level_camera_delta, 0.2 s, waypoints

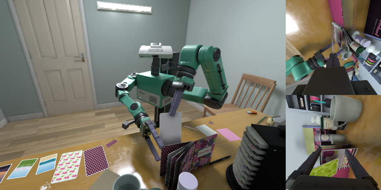R 59 369 364, 39 28 -88, -6 96 28, 80. L 111 245 431, -31 90 -31, 20 -25 -95, 0. Camera 482, 0 37 93, 100 0 0

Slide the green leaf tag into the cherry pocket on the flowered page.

R500501500 L502501495501500500499
